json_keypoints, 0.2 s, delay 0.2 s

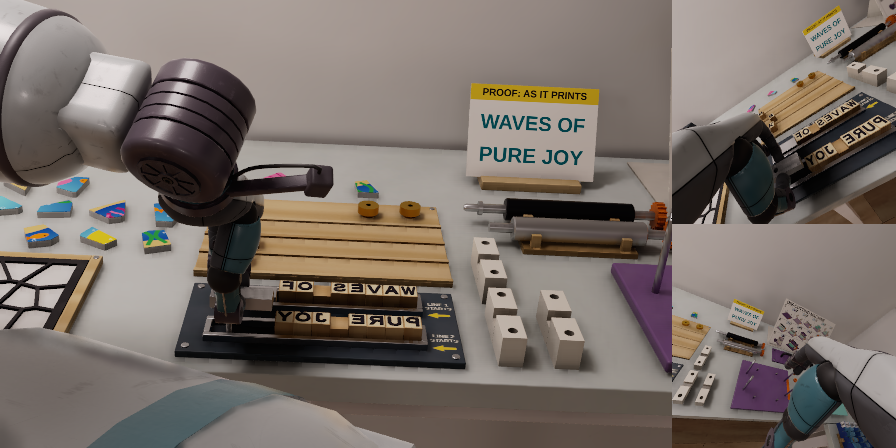R 774 -385 313, 0 0 -100, 100 0 0, 119, tips 21 -14 152, 30 130 154, 6 130 155. L 684 77 41, 0 0 -100, -92 -39 0, 7, tips 24 -39 133, 27 -76 135, 9 -56 79. Camera 26 -273 502, 84 32 -45, 37 -93 5
{"right": {"points": [773.9, -385.1, 432.7, 704.5, -385.1, 312.7, 843.5, -385.0, 312.7], "thumb": [21.3, -13.6, 151.9], "index": [30.0, 129.6, 153.6], "middle": [5.7, 130.3, 154.5]}, "left": {"points": [684.0, 77.7, 161.2, 671.8, 72.0, 41.2, 696.7, 82.7, 41.2], "thumb": [24.2, -38.6, 132.9], "index": [26.7, -76.4, 134.8], "middle": [8.6, -55.6, 79.1]}}

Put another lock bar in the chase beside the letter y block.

{"right": {"points": [773.9, -385.0, 432.7, 704.5, -384.9, 312.6, 843.5, -384.9, 312.8]}, "left": {"points": [683.9, 76.9, 154.2, 674.9, 72.8, 34.2, 693.4, 80.4, 34.2], "thumb": [25.3, -42.8, 130.8], "index": [27.5, -71.6, 132.7], "middle": [8.6, -55.2, 79.3]}}
